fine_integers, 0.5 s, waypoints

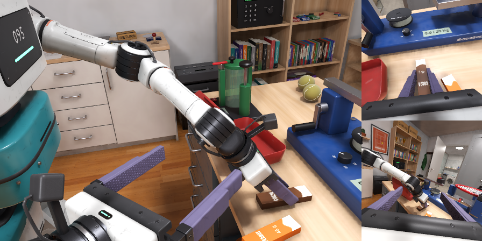R 403 -214 238, 74 67 -7, 68 -73 7, 128. L 635 -90 23, 63 0 -77, 0 -100 0, 34. Camera 354 -544 500, 10 87 -48, 98 -16 -8
40282,-21423,23808,-18555,-7993,-17812,12800,63463,-8951,2272,29546,-35,10550,3366

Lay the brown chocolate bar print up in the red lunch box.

40281,-21422,23806,-18555,-7992,-17811,12800,65380,-9440,8169,28795,-3037,10146,13
